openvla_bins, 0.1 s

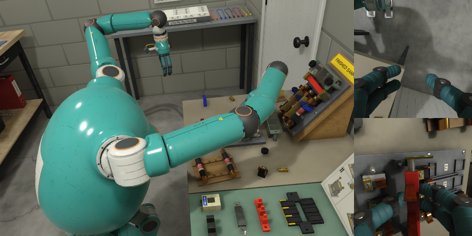R 262 17 1125, -35 76 55, -93 -27 -23, 13, tips 0 -15 145, 12 14 146, -12 14 146. L -53 -220 1335, 10 80 59, -30 -54 79, 34, tips 0 26 145, 12 -25 147, -12 -25 147. Base. Camera 772, -11 -80 -59

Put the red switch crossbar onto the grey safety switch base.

129 131 130 128 128 128 1 128 128 128 128 128 128 128 128 128 128 128 128 128 128 128 70 128 128 128 128 128 128 128 128 128 128 128 128
